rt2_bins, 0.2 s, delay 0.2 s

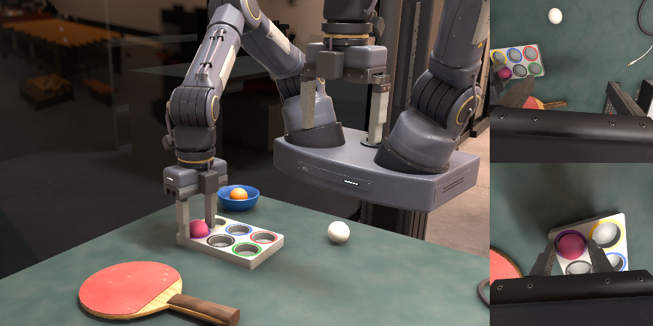R 583 -4 33, 0 0 -100, -100 0 0, 50. L 493 232 248, 0 0 -100, 0 100 0, 110. Camera 1083 635 418, -66 -68 -31, -72 70 1

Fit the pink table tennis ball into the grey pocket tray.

0 126 123 158 128 128 129 126 128 128 128 128 128 128 0
